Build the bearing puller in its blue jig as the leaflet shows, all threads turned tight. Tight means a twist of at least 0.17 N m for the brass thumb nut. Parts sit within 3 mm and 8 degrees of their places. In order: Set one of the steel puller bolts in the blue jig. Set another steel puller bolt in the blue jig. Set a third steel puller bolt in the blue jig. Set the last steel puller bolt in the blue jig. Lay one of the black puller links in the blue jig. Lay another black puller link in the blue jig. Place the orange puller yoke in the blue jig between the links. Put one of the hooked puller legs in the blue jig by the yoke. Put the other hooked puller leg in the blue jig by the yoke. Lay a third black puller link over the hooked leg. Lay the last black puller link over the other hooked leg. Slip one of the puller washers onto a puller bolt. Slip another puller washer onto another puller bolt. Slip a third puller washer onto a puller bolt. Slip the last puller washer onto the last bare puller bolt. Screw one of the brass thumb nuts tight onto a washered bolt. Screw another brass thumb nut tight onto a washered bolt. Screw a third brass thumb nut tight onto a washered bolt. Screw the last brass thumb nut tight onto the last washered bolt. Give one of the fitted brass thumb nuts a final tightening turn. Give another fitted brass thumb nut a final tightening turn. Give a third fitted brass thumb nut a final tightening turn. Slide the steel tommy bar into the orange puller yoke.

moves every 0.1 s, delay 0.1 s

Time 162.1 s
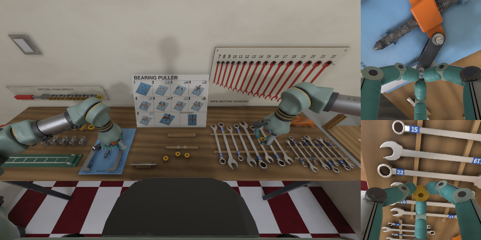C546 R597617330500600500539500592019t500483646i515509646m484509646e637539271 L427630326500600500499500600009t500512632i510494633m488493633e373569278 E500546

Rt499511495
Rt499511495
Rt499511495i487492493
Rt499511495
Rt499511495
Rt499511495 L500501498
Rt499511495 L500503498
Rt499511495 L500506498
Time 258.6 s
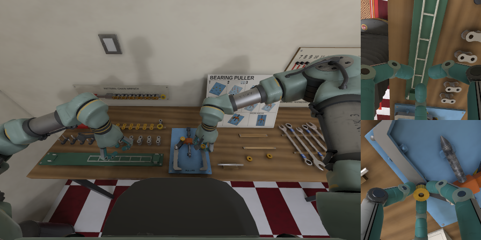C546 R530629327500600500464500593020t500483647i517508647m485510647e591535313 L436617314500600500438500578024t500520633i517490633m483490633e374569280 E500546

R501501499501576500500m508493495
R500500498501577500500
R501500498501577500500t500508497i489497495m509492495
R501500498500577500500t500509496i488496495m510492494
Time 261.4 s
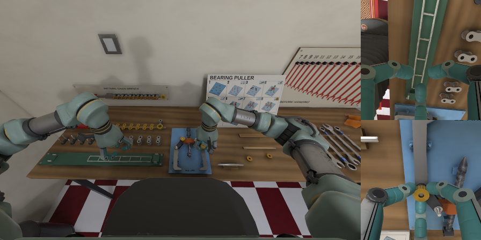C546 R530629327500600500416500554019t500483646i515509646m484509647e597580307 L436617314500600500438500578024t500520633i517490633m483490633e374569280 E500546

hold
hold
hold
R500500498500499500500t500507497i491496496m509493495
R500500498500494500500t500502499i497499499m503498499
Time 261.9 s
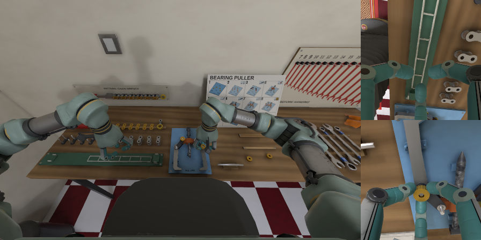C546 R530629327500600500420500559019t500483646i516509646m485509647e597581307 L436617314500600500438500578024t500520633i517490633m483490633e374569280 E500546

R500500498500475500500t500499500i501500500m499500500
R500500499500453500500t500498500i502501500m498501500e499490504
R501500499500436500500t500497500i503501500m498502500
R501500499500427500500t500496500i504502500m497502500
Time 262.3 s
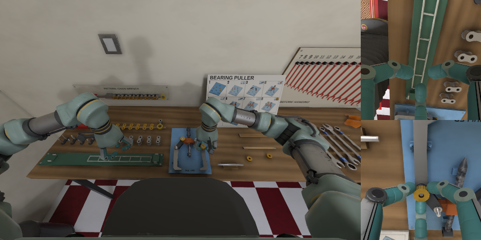C546 R530629327500600500409500542022t500482647i517510647m483510647e597580308 L436617314500600500438500578024t500520633i517490633m483490633e374569280 E500546

R501500499500425500500
R500500499500424500500t500497500i501501500
R500500499500423500500
R500500498500423500500
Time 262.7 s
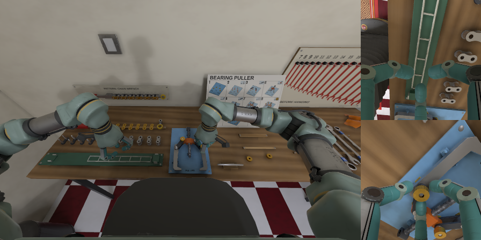C546 R530629327500600500406500465030t500478647i520512647m480512647e598573309 L436617314500600500438500578024t500520633i517490633m483490633e374569280 E500546

R501500498500423500500
R501500498500423500500
R501500498500423500500
R500500499500423500500
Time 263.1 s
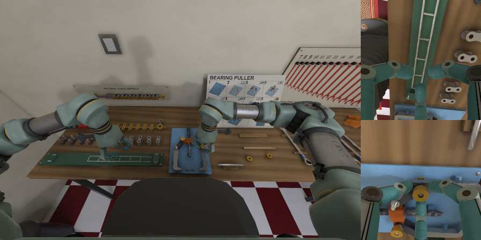C546 R530629327500600500463500407030t500477647i520512647m480512647e598565310 L436617314500600500438500578024t500520633i517490633m483490633e374569280 E500546

R500500499500423500500
R500500499500423500500
R501500498500423500500
R501500498499423500500
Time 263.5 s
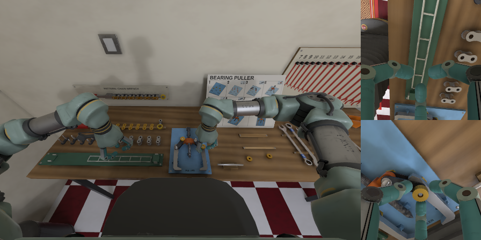C546 R530629327500600500543500410030t500477647i520512647m480512647e598558311 L436617314500600500438500578024t500520633i517490633m483490633e374569280 E500546

R501500498499423500500
R500500499500423500500
R500500499500423500500
R500501498500423500500
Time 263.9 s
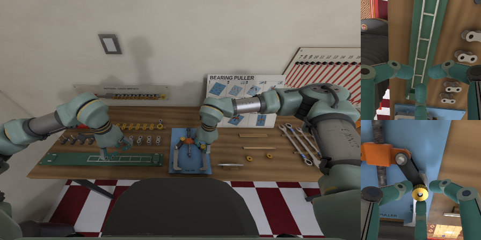C546 R530629327500600500596500471030t500477647i520512647m480512647e596551312 L436617314500600500438500578024t500520633i517490633m483490633e374569280 E500546

R501501498500423500500
R501500498500424500500
R501500498500424500500
R500500498500423500500
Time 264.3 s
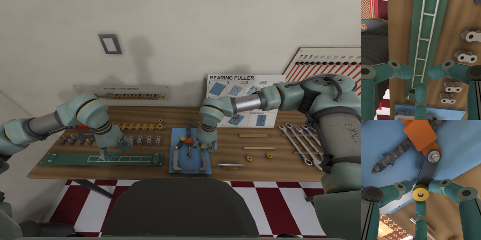C546 R530629327500600500586500551030t500477647i520512647m480512647e594545313 L436617314500600500438500578024t500520633i517490633m483490633e374569280 E500546

R500500498500423500500
R501500499499423500500
R501500499500423500500
R501501499500423500500
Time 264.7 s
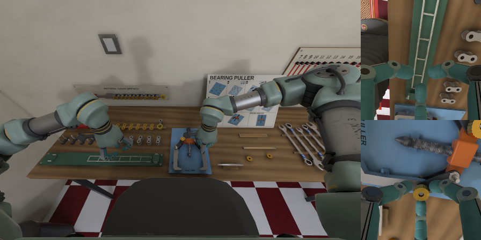C546 R530629327500600500521500598030t500477647i520512647m480512647e592539313 L436617314500600500438500578024t500520633i517490633m483490633e374569280 E500546

R501501498500423500500
R500501498500427500500
R500500498500446500500
R501500498500468500500
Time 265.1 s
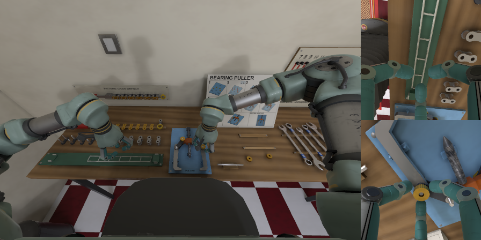C546 R530629327500600500442500582030t500477647i520512647m480512647e590535313 L436617314500600500438500578024t500520633i517490633m483490633e374569280 E500546

hold
R501501498
hold
hold
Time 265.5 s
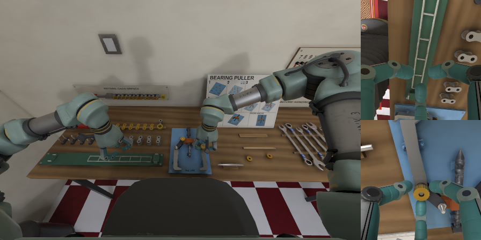C546 R530629327500600500422500563030t500477647i520512647m480512647e589533313 L436617314500600500438500578024t500520633i517490633m483490633e374569280 E500546

R500501498500502500500t500504500i496498500m505497499
R501500498500503500500t500505500i496497500
R501500498500505500500t500505500i496497500m505497500
R501500498500509500500t500505500i495497500m504497500
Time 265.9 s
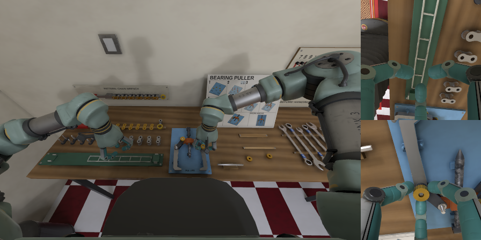C546 R530629327500600500423500564023t500480647i517510647m483510647e589533313 L436617314500600500438500578024t500520633i517490633m483490633e374569280 E500546

R501501498500528500500t500501499i497499499m502499499
R501501498500550500500t500505497i492496496m507496496
R501501498500568500500t500508496i488493493m511493493
R501501499500576500500t500510496i487493493m512492493
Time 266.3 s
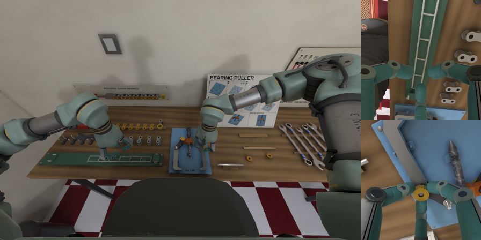C546 R530629327500600500447500585021t500482646i517509647m484510647e590535313 L436617314500600500438500578024t500520633i517490633m483490633e374569280 E500546

R501500498500579500500t500509496
R501500498500580500500i487495494
R500500498500580500500
R501500498500580500500m510492494
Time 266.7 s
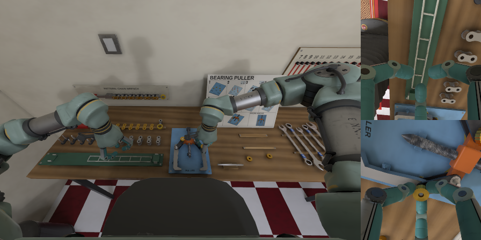C546 R530629327500600500528500596019t500482646i516508646m485510646e592540313 L436617314500600500438500578024t500520633i517490633m483490633e374569280 E500546

R501500498500581500500
R501500498500581500500
R501500498500581500500i486496493m510491494
R501500498500580499500
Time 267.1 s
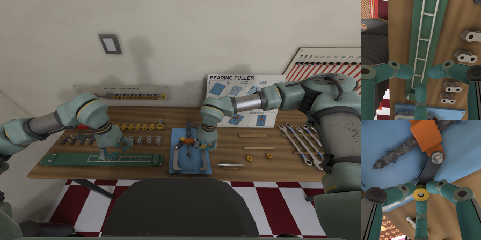C546 R530629327500600500591500540019t500482646i516508646m485510646e595545312 L436617314500600500438500578024t500520633i517490633m483490633e374569280 E500546

R501500498500580499500
R501500498500580499500
R501500498501581500500
R501500498501581500500
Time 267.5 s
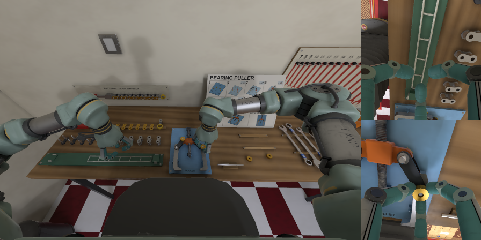C546 R530629327500600500590500457019t500482646i515508646m485509646e597552312 L436617314500600500438500578024t500520633i517490633m483490633e374569280 E500546

R501500498501580500500i488496494
R501500498500580500500
R501500498500580500500
R501500498500581500500
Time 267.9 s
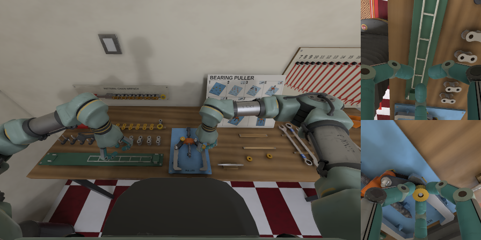C546 R530629327500600500526500403019t500482646i515508646m485509646e598559311 L436617314500600500438500578024t500520633i517490633m483490633e374569280 E500546

R500500498500581500500
R500500498500580500500
R500500498500580500500
R501500498500580500500
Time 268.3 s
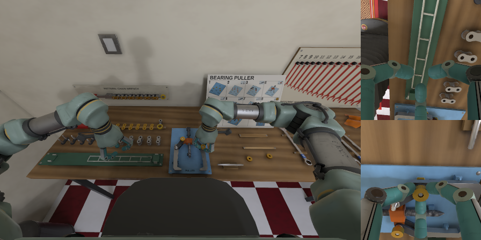C546 R530629327500600500443500418019t500482646i515509646m484509646e598566310 L436617314500600500438500578024t500520633i517490633m483490633e374569280 E500546

R501500498500580500500
R501500499500580500500
R500500499500580500500
R501500498500577500500
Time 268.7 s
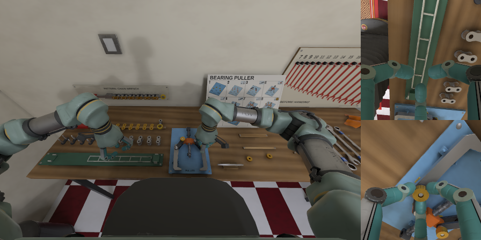C546 R530629327500600500401500490019t500482646i515509646m484509646e598574309 L436617314500600500438500578024t500520633i517490633m483490633e374569280 E500546

R501500498500557500500
hold
R501500498500514500500t500505498i492498497m508494496
hold
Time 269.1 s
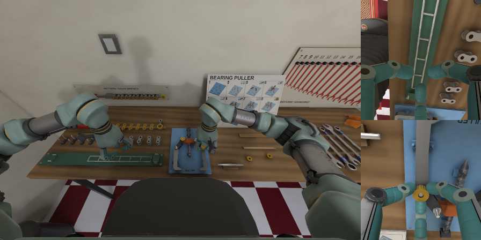C546 R530630327500600500412500547019t500482646i515509646m484509646e597580307 L436617314500600500438500578024t500520633i517490633m483490633e374569280 E500546

hold
Ri491497496
Rt500504498i493498497m506495497
R500500499500499500500t500501499i498499499m502498499
R500500499500494500500t500499500i501500500m499500500
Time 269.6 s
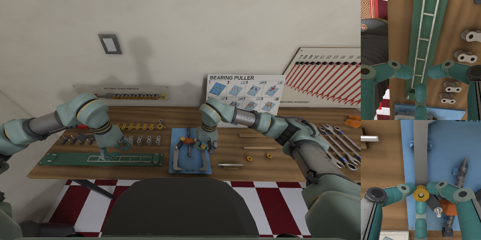C546 R530630327500600500413500549020t500482646i516509646m484509646e597581307 L436617314500600500438500578024t500520633i517490633m483490633e374569280 E500546

R500500499500474500500t500498500i502501500m498501500
R501500498500451500500t500497500i503502500m497502500
R501500499500432500500t500497500
R501500498500424500500t500498500
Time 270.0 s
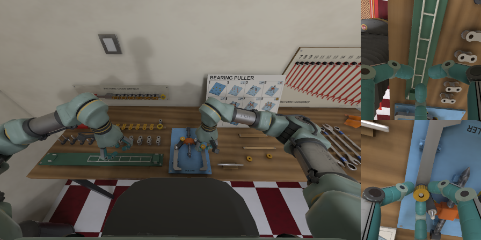C546 R530630327500600500402500520026t500480646i518511646m482511646e597578308 L436617314500600500438500578024t500520633i517490633m483490633e374569280 E500546

R500500499500421500500t500499500
R500500499500420500500t500499500m499500500
R500500499500419500500i501500500
R501500498500419500500
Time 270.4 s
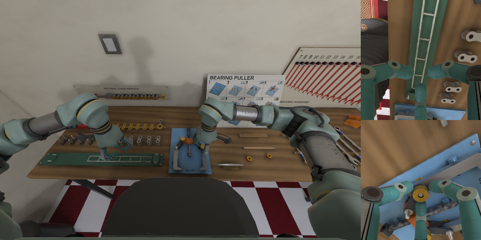C546 R529629327500600500420500440029t500478646i519511647m480511646e598570310 L436617314500600500438500578024t500520633i517490633m483490633e374569280 E500546

R501500498500419500500t500499501
R501500498500419500500
R500500498500419500500
R500500498499419500500
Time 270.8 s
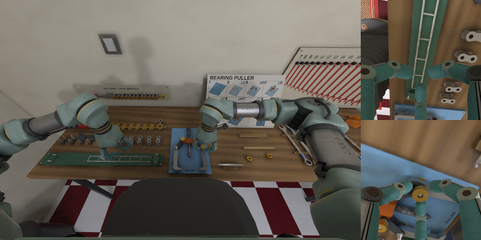C546 R530630327500600500495500400030t500477647i520511647m480511647e598562311 L436617314500600500438500578024t500520633i517490633m483490633e374569280 E500546

R500500498499420500500
R501500499500420500500
R501500499500420500500
R501500499500419500500
